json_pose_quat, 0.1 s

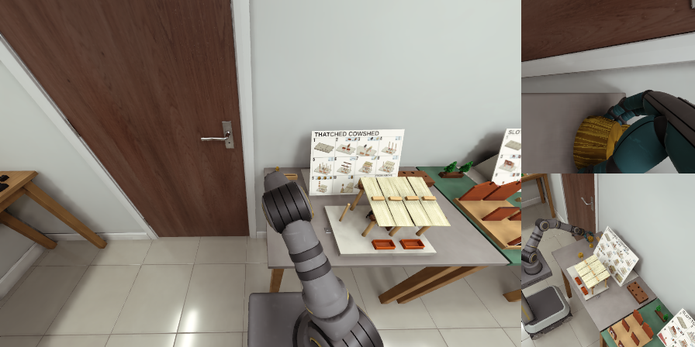R 639 70 17, 26 -46 -85, 87 49 0, 56, tips 13 4 105, 20 73 105, 6 74 105. Base. Camera 23 158 663, 74 -2 -68, -2 -100 0
{"arm": {"position": [0.639, 0.070, 0.017], "rotation": [0.240, 0.484, 0.830, -0.138], "gripper": 0.056, "thumb": [0.013, 0.004, 0.105], "index": [0.020, 0.073, 0.105], "middle": [0.006, 0.074, 0.105]}, "base": [0.000, 0.000, 0.000]}

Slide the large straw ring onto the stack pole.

{"arm": {"gripper": 0.039, "thumb": [0.013, 0.008, 0.105], "index": [0.020, 0.068, 0.105], "middle": [0.006, 0.069, 0.105]}}
